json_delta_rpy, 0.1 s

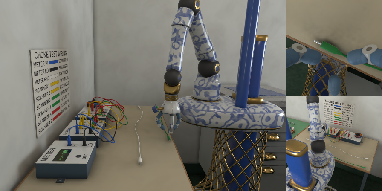R 282 186 840, 1 -2 -100, 1 -100 2, 38, tips 0 -27 133, 24 14 133, -23 14 133. Base. Camera 443 1138 1210, -4 -98 -21, -100 3 3

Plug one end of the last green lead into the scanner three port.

{"arm": {"position": {"x": 0.2, "y": 0.6, "z": -2.1}}}
